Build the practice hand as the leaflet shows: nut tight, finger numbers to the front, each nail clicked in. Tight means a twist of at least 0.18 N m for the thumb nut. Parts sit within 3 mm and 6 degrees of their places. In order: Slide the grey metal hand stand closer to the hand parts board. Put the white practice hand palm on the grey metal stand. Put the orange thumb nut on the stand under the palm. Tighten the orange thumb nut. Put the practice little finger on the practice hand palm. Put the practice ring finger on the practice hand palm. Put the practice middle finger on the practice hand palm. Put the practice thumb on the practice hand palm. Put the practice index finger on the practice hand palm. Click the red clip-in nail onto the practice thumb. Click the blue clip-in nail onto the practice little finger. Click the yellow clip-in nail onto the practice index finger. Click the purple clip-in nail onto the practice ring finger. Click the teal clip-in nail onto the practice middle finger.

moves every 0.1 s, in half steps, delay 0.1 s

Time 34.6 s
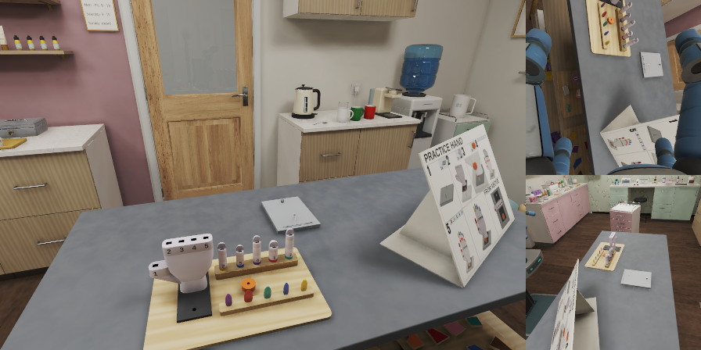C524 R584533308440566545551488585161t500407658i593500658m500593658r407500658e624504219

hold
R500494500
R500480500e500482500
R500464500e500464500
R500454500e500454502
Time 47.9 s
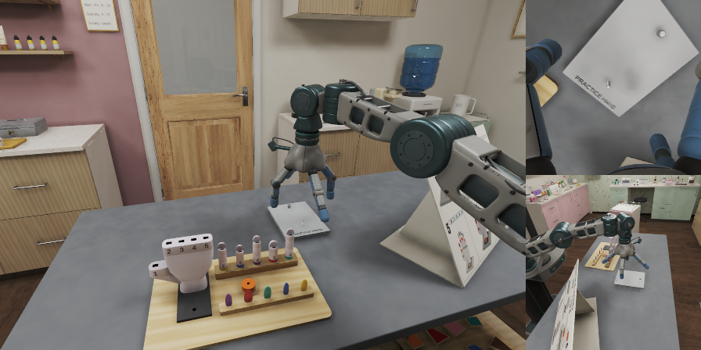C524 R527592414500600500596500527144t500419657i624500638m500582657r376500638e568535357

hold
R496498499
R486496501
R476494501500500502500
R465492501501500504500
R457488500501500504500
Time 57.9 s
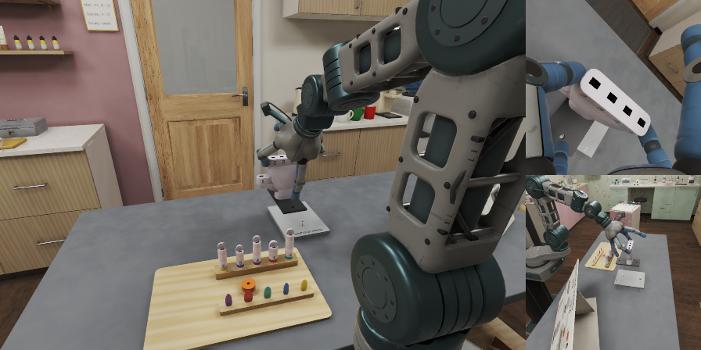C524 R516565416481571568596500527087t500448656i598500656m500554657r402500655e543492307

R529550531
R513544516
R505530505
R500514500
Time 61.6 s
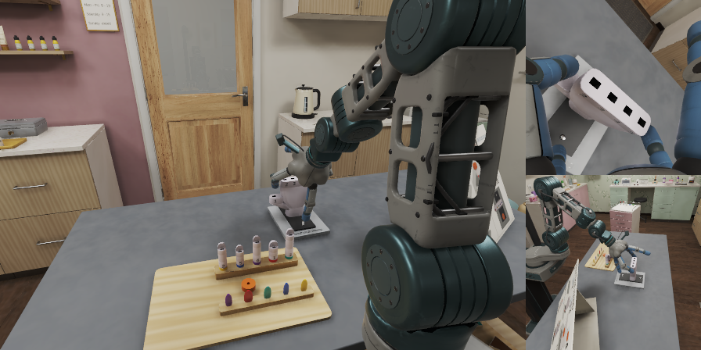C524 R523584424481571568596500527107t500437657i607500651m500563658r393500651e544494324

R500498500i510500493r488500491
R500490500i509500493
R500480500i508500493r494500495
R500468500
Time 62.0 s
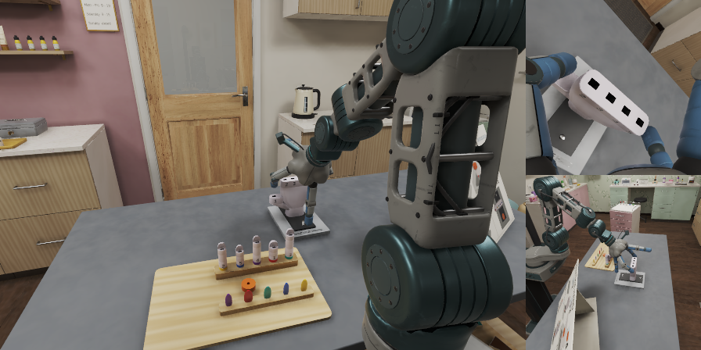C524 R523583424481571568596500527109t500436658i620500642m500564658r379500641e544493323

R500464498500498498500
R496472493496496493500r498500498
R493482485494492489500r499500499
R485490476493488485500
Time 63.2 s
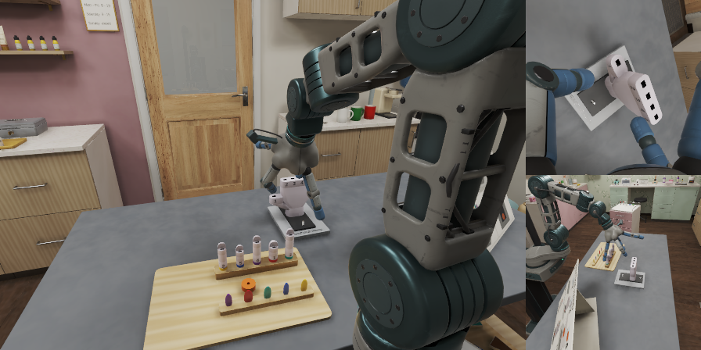C524 R513575405491587549581477554061t500461658i624500639m500541658r376500638e541492309

R471500449484478481500t500506498m500491497r501500501
R473500448480478484500t500503500m500497500r500500499
R473502448478476490500t500507498m500490497r501500501
R474502452475474495500t500517493i497500503m500476489r505500504
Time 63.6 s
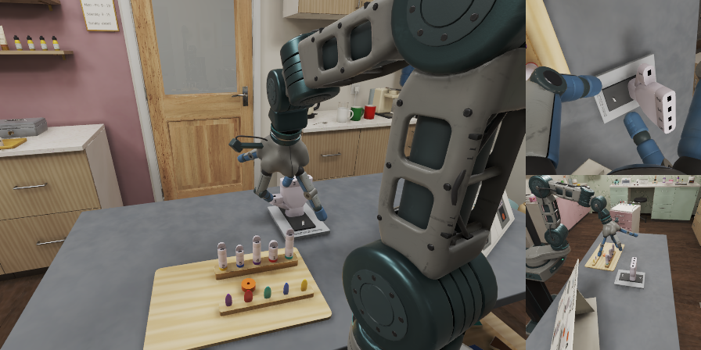C524 R507575393496593537567475570042t500470657i624500639m500531657r377500639e539492307

R474504454471472500500t500502500i500500499m500498500r499500500
R475506456471472500500t500493503m500508504
R477508456476474495500
R477510456483474487500
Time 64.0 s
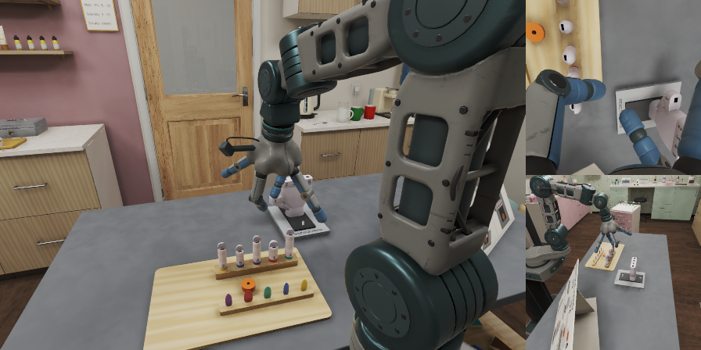C524 R502576383492598518551488585033t500473657i623500639m500526656r376500639e539492309

R477514458488474480500
R478516464493476477500
R482518469495480476500
R485520475498482478500
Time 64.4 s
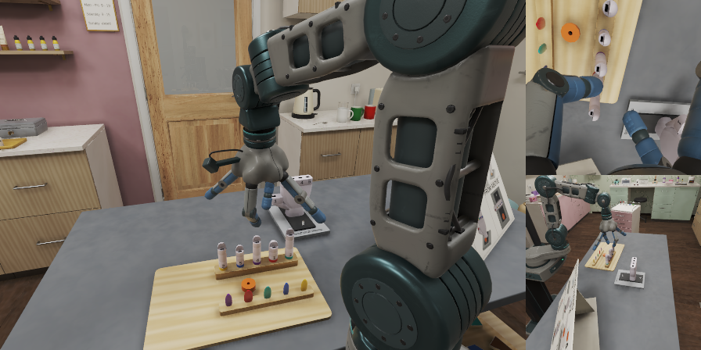C524 R498579374504599510533489594039t500471657i624500638m500529658r376500638e534493310

R489520484496484482500
R494520491494488489500
R497516495495492493500
R500508498
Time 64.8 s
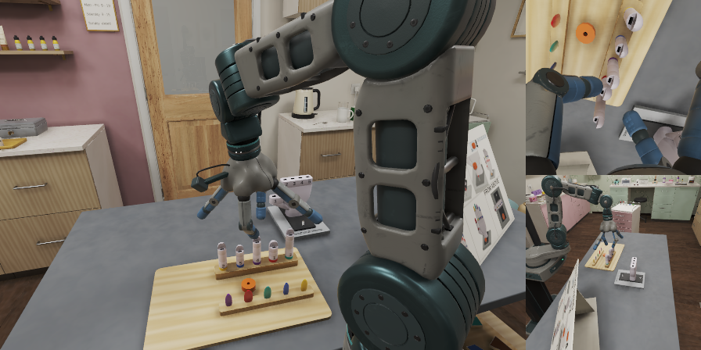C524 R496583371514599508522489597039t500471657i624500638m500529658r376500638e528493313

R500502500500498500500
hold
hold
R502522500
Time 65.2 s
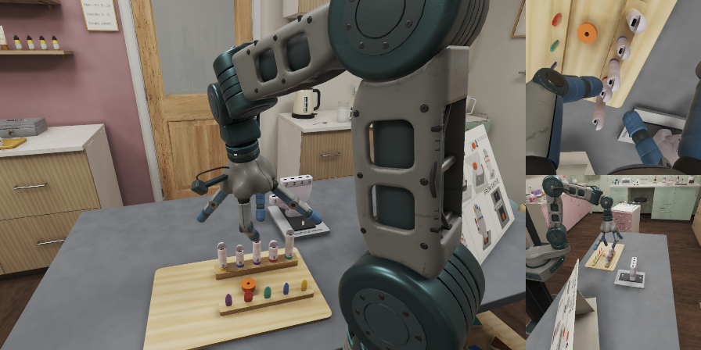C524 R496583371514599508521490597039t500471657i624500638m500529658r376500638e528494313

R502544500
R502568500
R500578500
R500580500
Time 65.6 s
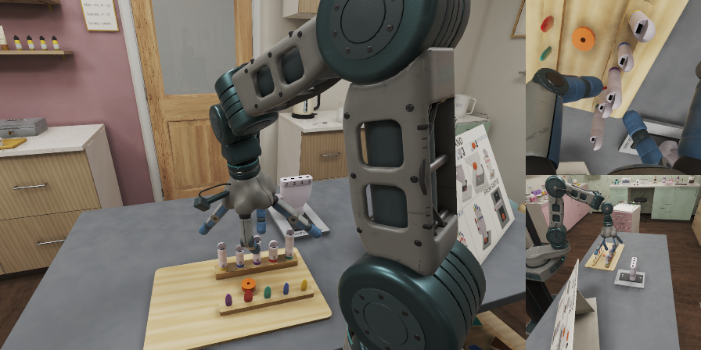C524 R496594371514599507521490597040t500471657i624500638m500529658r376500638e526494316

R500572500
R502556500
R502540498
R500520500
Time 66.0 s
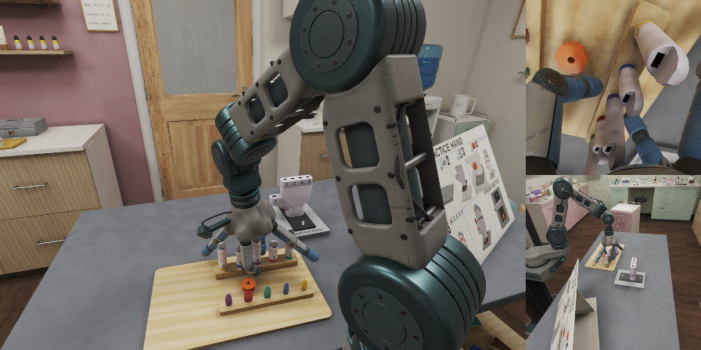C524 R496608371514599507521490597040t500471657i624500638m500529658r376500638e521497322

R500506500500500500500
Rt500503501m500495500
hold
Rt500504501m500495500
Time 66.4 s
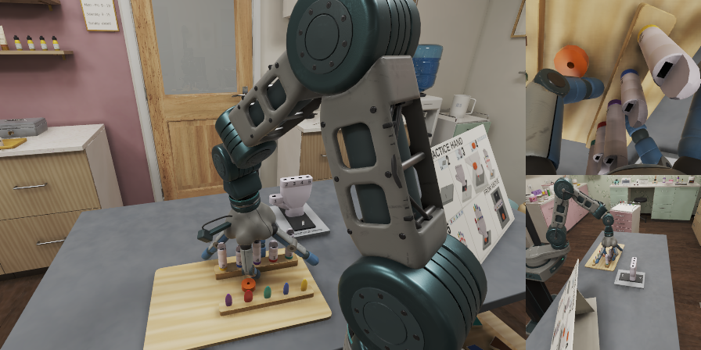C524 R496609370514599507521490597035t500473657i624500638m500528658r376500638e520498323

Rt500505500m500500499
Rt500505500m500500499
Rt500501500m500497499
Rt500503498i499500501m500489496r501500501
Rt500507496i496500504m500482493r505500504
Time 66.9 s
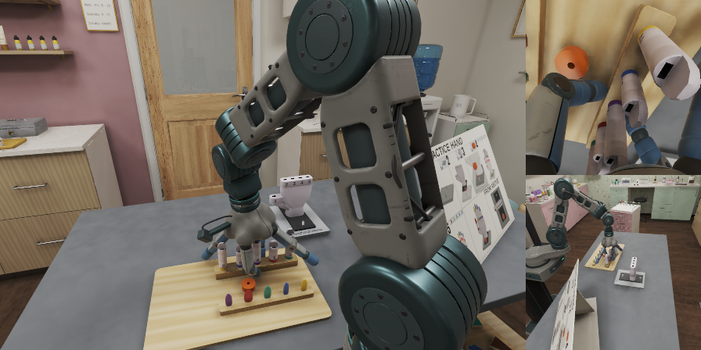C524 R496609370514599507521490597031t500478657i624500638m500528658r376500638e520498323

Rt500511495i493500506m500479491r507500506
Ri493500506m500481491r507500506
Ri493500505m500482492r507500505
Ri493500505r507500505
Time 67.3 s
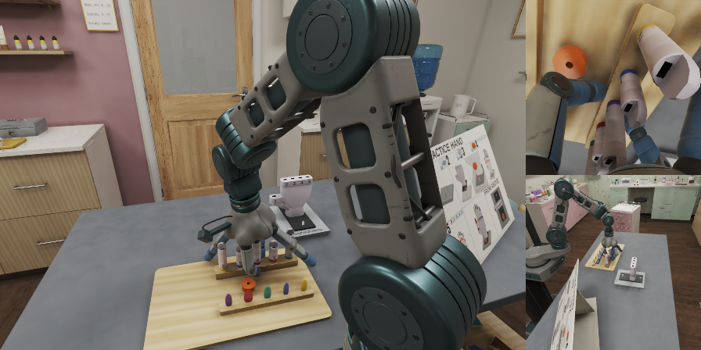C524 R496609371514599507521490597027t500478656i618500643m500524657r382500643e520498323

Ri493500505r507500505
Ri493500505r507500505
Ri493500505r507500505
hold
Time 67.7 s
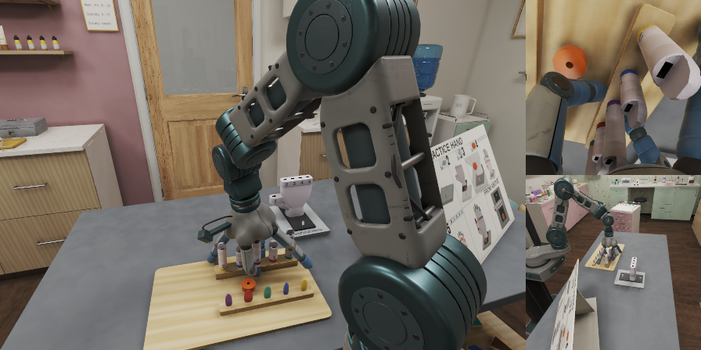C524 R496609371514599507521490597027t500478656i611500648m500524657r390500650e520498323

R500494502
R500486502i497500502r500500499
R500472502
R500462500i499500500r501500500
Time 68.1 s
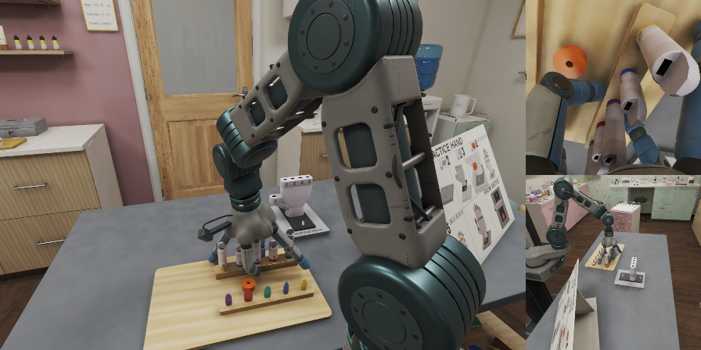C524 R496608371514599507521490597027t500478657i609500650m500524657r395500653e521497322

R500450500497500505500t500512494r505500503
R500440500492502510500i498500501m500484492r507500504
R505426503487502515500i494500503
R505412503483502516500
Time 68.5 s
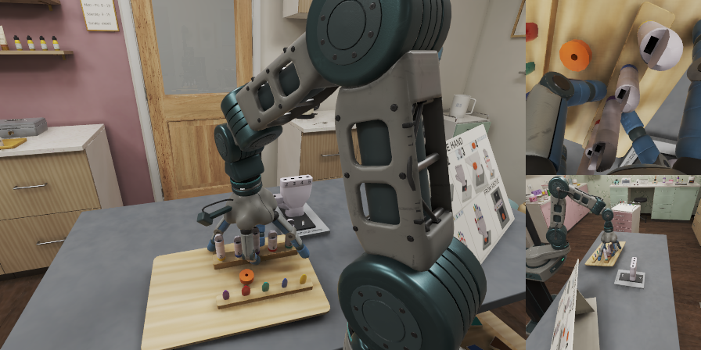C524 R496599371511599505521493598026t500478657i607500651m500523657r399500654e525495319

R505400503486498511500t500505498i494500503m500490495r501500500
R505396507495494505500i494500503m500491496
R511396516501486504500r501500500
R522404526501478504500
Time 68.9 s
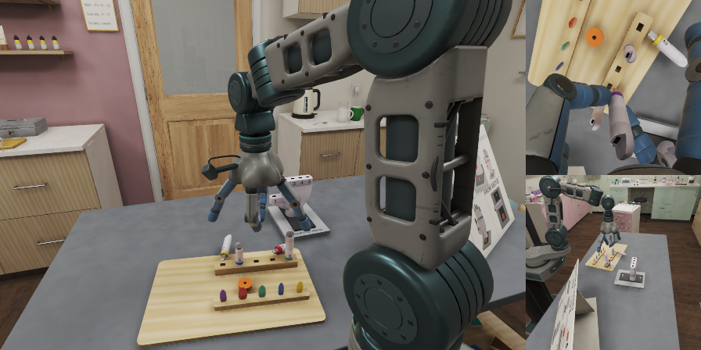C524 R497579372502600498520502598012t500484654i600500654m500515653r402500656e533493315

R529428535503470504500
R535456540505464503500t500506497
R535478540507462503500
R535492542507460505500
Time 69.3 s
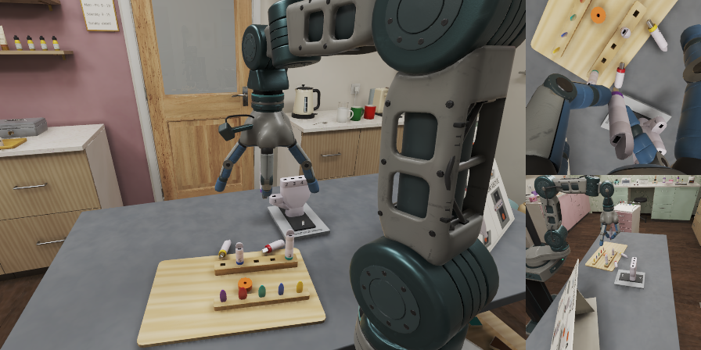C524 R502563378500600501499499600012t500484654i598500656m500515654r403500656e539493315

R535502542507462503500
R535506542508462500500
R533510542508462500500
R533512540508462500500
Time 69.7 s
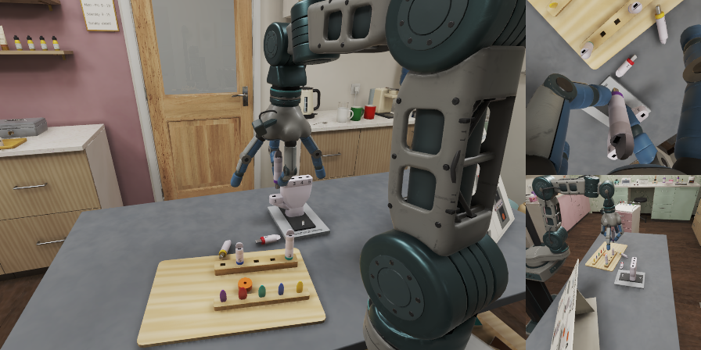C524 R509563387497600506471494596012t500484654i598500656m500515654r403500656e543493319

R535516540510464500500
R535522540510464498500
R535528540509464496500
R535536542509462496500
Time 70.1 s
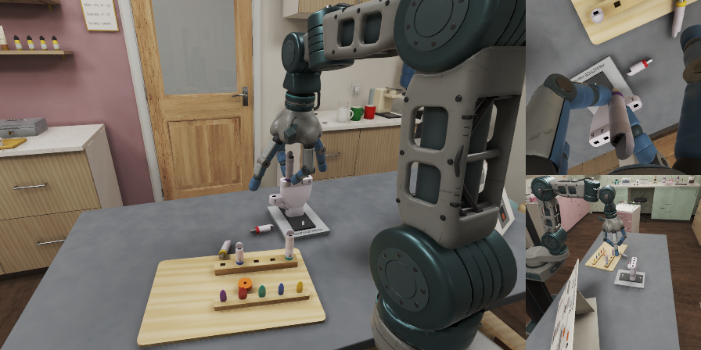C524 R516566396495599511446488584012t500484654i598500656m500515654r403500656e547493322

R535548540509462496500
R533562540509464496500
R529580535507468495500
R524594530507474495500
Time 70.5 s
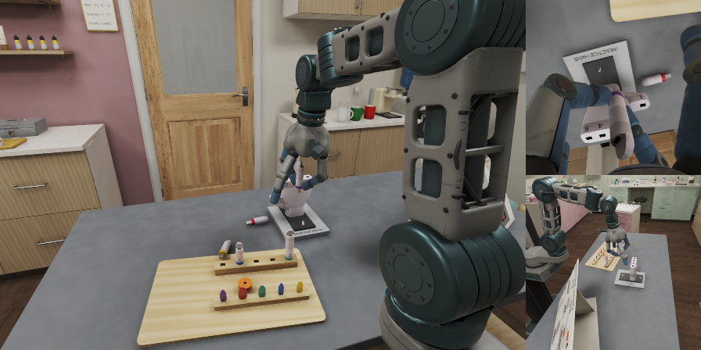C524 R523576405494599515425486565012t500484654i598500656m500515654r403500656e549494328

R516592519507482495500
R508582511505490495500t500507497
R503564504503496495500
R500546502m500492496
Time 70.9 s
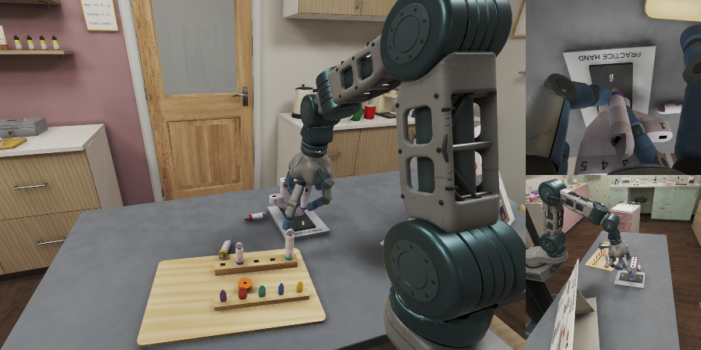C524 R527595409496598518416487553012t500484654i598500656m500515654r403500656e548496337

R500524500
R500508498502500500500t500505498m500494497
Rt500501500i499500500m500499500r501500500
Rt500500501m500501501
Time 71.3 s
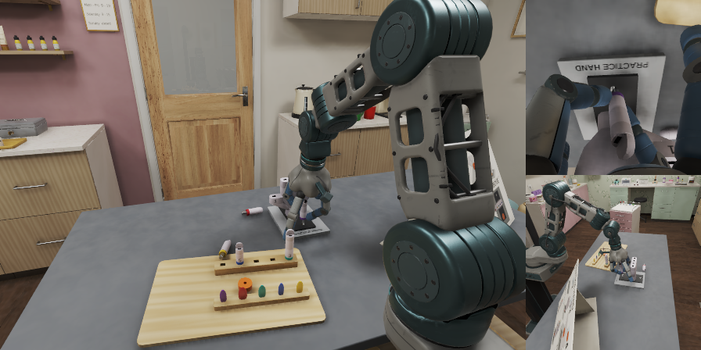C524 R527601410497598519416487552012t500484654i598500656m500515654r403500656e547498340

Rt500501500i501500500r499500500
Rm500499500
Ri502500499m500498499r498500499
R500500502r498500499
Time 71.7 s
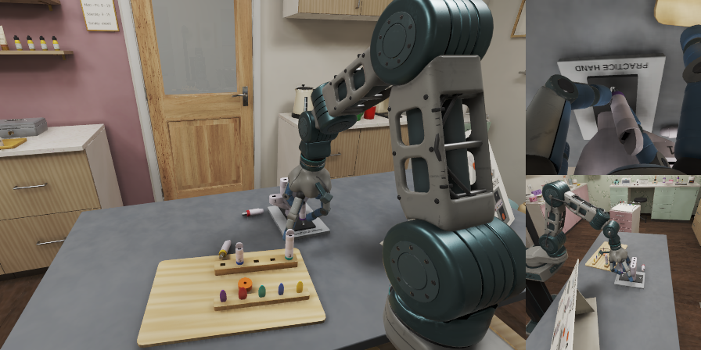C524 R527601409497598519416487552014t500484655i598500656m500517655r402500656e547498339

Ri501500499
Rm500498500
hold
Ri501500500
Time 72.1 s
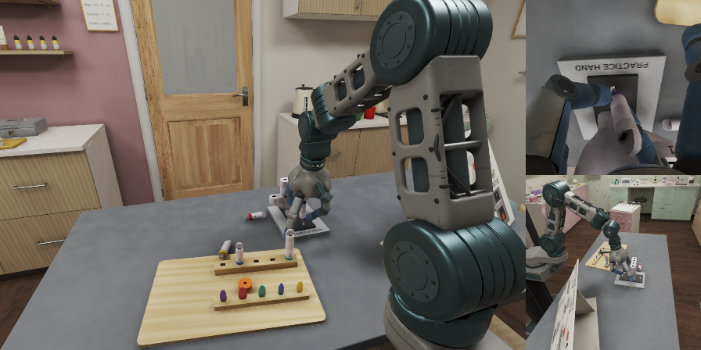C524 R527601410497598519416487552013t500484655i599500655m500516655r401500655e547498340

Rt500502499
Rm500498499
hold
hold
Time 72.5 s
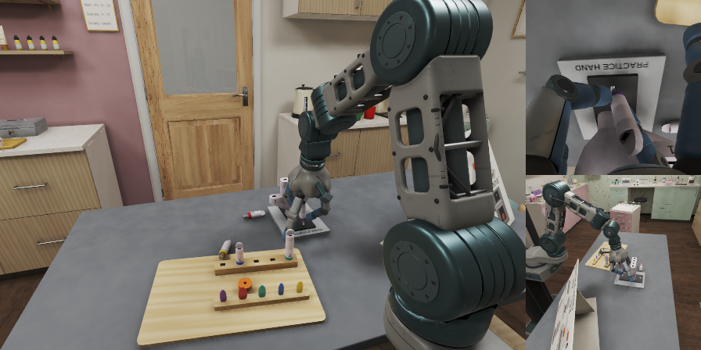C524 R527601410497598519416487552013t500484655i600500655m500516655r401500655e547498340

hold
hold
hold
hold
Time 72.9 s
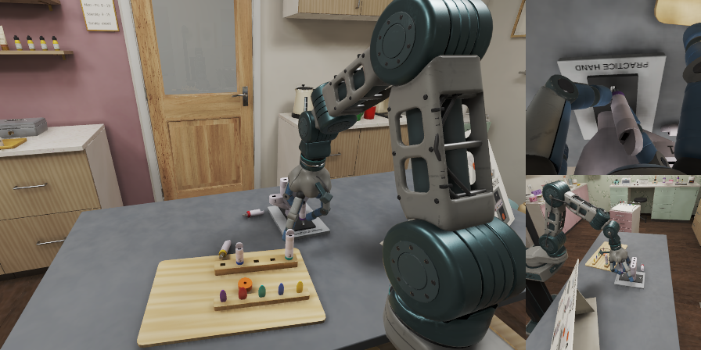C524 R527601410497598519416487552013t500484655i600500655m500516655r401500655e547498340

hold
hold
hold
hold
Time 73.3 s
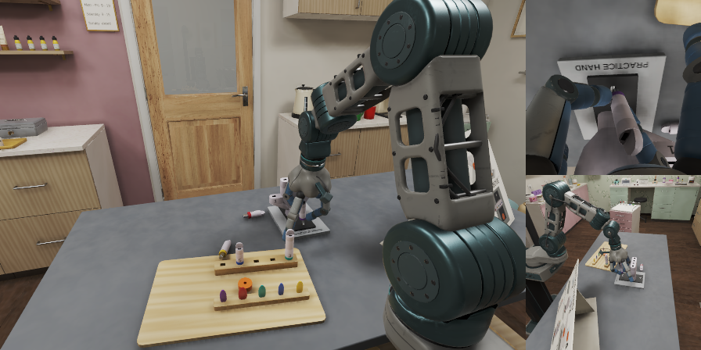C524 R527601410497598519416487552013t500484655i600500655m500516655r401500655e547498340

Rm500497499
R500498500
R500492500
R500484500
